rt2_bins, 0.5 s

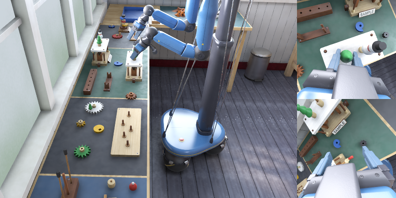R 489 -158 995, 50 7 -87, -44 -84 -31, 94. L 466 83 972, 48 -27 -83, -49 -87 0, 36. Base. Camera 398 1642 1774, -2 -80 -59, -100 0 3

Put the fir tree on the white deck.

0 128 128 128 128 128 128 0 127 129 130 128 128 128 118 128 128 128
